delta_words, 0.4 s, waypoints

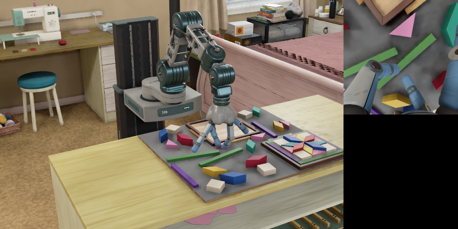R 159 755 1529, 0 100 0, 58 0 -81, 13, tips 0 -16 157, 124 0 138, 0 16 157, -124 0 138. Base. Camera 825, -1 38 92, 100 3 0

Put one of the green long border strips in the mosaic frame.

R right 1 down 32 near 2 close 1t500500500i500500500m500500500r500500500 B500500500
